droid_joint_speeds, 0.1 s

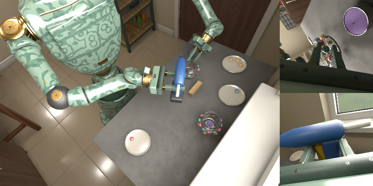R joints 72 6 -93 84 -22 -44 -66, 568 176 1036, 73 69 0, 69 -73 1, 50. L joints 70 70 -111 66 -32 81 80, 399 400 843, 11 -86 -50, 52 48 -71, 24. Torso joints 341. Base. Camera 852 -113 1625, -50 19 -84, 57 81 -16

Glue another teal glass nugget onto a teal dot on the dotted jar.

[0.00, 0.00, 0.00, 0.00, 0.00, 0.00, 0.00, 0.56, -0.01, 0.04, 0.00, 0.00, -0.02, 0.04, -0.05, 0.78, 0.000, 0.000, 0.000, 0.00]
